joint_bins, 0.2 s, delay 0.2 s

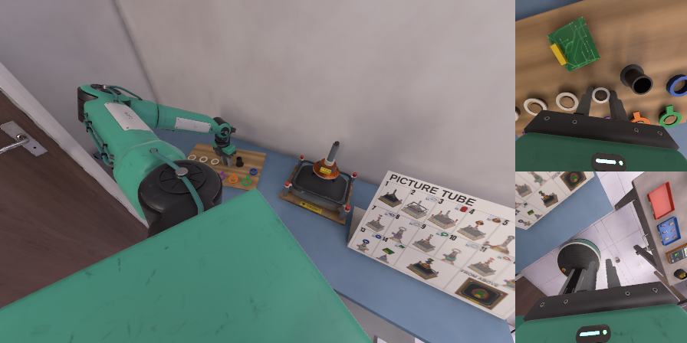R joints 121 63 -103 123 -71 95 -131, 454 -291 339, 1 0 -100, 17 -99 1, 18. L joints 78 107 -109 100 -91 58 15, 286 697 26, 1 -1 -100, 38 -92 1, 31. Torso joints 632. Base. Head 59 47. Camera 94 70 642, 35 58 -73, 86 -52 0

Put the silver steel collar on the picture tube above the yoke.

127 128 128 128 127 127 128 42 130 126 142 140 126 144 143 2 130 128 128 128 128 128
